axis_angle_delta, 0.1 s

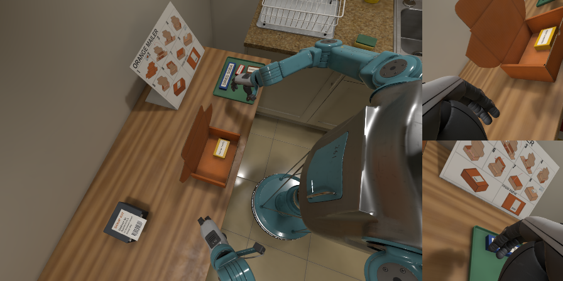R 470 -290 1015, 0 0 -100, 88 -47 0, 66, tips 15 6 124, 21 87 126, 4 87 125. L 404 285 1052, 0 0 -100, -87 50 0, 40, tips 15 -19 124, 21 -74 126, 4 -74 125. Base. Camera 378 243 1762, 18 -34 -92, -94 -32 -7

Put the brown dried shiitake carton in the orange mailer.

right position: -0.3 -4.7 0.0; rotation: 0.00 0.00 -1.00 16.5; gripper: 6.6; thumb: 0.0 0.0 0.0; index: 0.0 0.0 0.0; middle: 0.0 0.0 0.0
left position: 0.0 0.0 0.0; gripper: 4.0; thumb: 0.0 0.0 0.0; index: 0.0 0.0 0.0; middle: 0.0 0.0 0.0
base: 0.0 0.0 0.0
